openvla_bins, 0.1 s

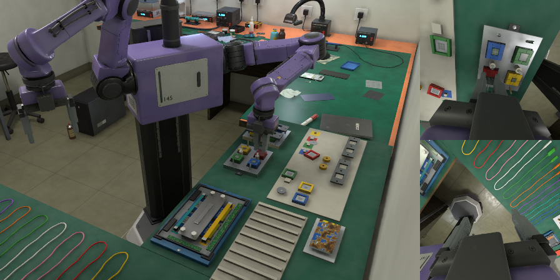R -390 -21 934, 1 85 53, -88 26 -40, 94. L 176 23 1294, 1 85 53, -88 -24 41, 19. Base. Camera 1563, -1 -85 -53

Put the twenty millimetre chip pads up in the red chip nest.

128 128 128 128 128 128 255 128 130 128 128 128 128 42 128 128 128
